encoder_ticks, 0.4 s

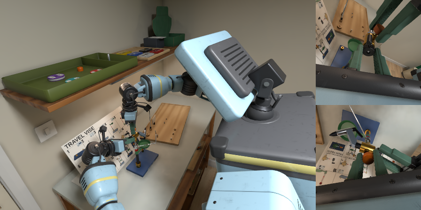R joints 118 5 -98 62 -73 91 -156, 544 -14 273, -1 0 -100, -52 85 1, 22. L joints 71 22 -44 74 -67 72 -43, 544 20 237, -10 -94 -33, -94 -1 34, 24. Torso joints 493. Base. Camera 86 508 782, 45 -75 -48, -87 -49 -4
3395,2107,928,2753,1216,3083,278,22,2851,2300,1543,2889,1283,2870,1564,24,493,0,0,2048

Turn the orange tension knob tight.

3390,2107,923,2759,1208,3076,283,0,2849,2300,1545,2888,1286,2870,1562,0,493,0,0,2048
